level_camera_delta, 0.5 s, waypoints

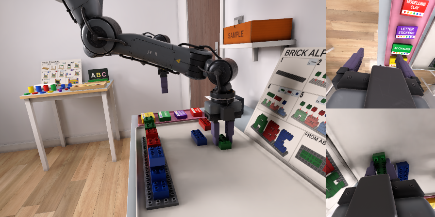R 161 281 574, 0 100 0, -99 0 -10, 31. L -6 182 961, 0 100 0, 0 0 -100, 94. Base. Camera 1062, -2 28 96, 100 7 0

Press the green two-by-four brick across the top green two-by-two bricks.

R495481500500499500485 L500500500 B500500500
